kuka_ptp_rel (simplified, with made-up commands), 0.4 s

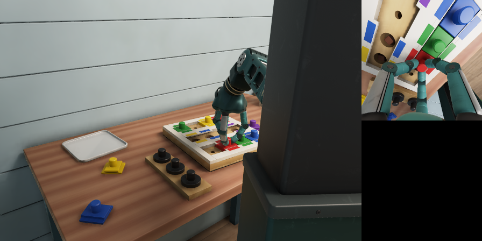R joints -2 -15 115 21 -66 147, 347 46 55, 0 0 -100, -84 -54 0, 16, tips 0 -16 152, 14 8 151, -14 8 152. Torso joints 799. Base. Camera -386 212 411, 93 -3 -37, -4 -100 0

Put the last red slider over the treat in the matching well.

PTP_REL {A1 0.21, A2 0.17, A3 0.56, A4 0.00, A5 -0.76, A6 0.08}
GRIP(15.2)
SET_thumb({thumb_x 0.0, thumb_y -14.2, thumb_z 6.3})
SET_index({index_x 17.3, index_y 9.2, index_z 9.3})
SET_middle({middle_x -17.3, middle_y 8.2, middle_z 8.4})
